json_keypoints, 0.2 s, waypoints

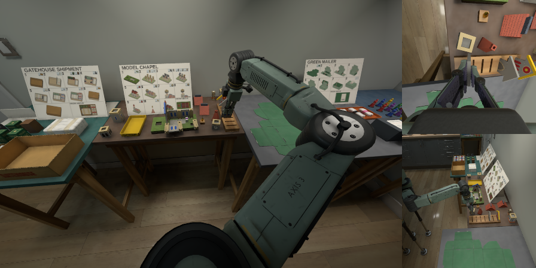R 812 -194 970, 23 2 -97, 97 2 23, 6. Base. Head -5 43. Camera 239 -7 1345, 73 -7 -68, -9 -100 0
{"arm": {"points": [784.6, -196.9, 1086.8, 799.1, -194.5, 967.0, 824.3, -194.1, 972.9]}, "base": [0.0, 0.0, 0.000], "head": [-0.089, 0.746]}

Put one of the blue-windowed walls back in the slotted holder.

{"arm": {"points": [805.6, -217.9, 1086.2, 804.3, -217.2, 965.8, 824.6, -217.0, 967.3]}, "base": [0.1, 0.0, 0.000]}
